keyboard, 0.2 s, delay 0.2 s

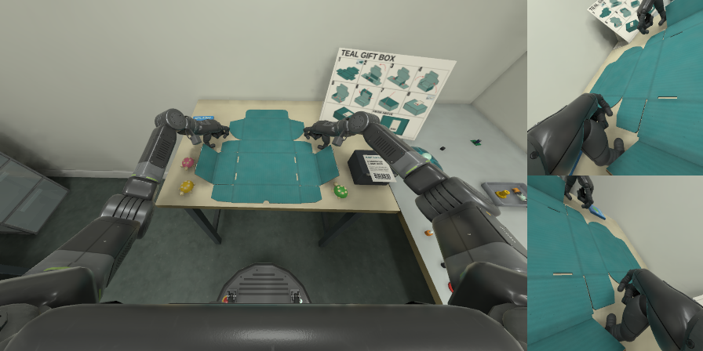R 209 537 538, -12 99 13, -70 -17 69, 28, tips 16 17 107, 16 77 107, 6 43 74, -10 40 66, -21 39 59. L -186 536 543, 12 98 12, -72 17 -67, 28, tips 16 -17 107, 16 -77 107, 6 -44 74, -10 -40 66, -21 -39 60. Base. Head 0 52. Camera 555, 0 82 57, 100 0 0

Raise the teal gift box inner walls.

R> a1 s12 L> s11
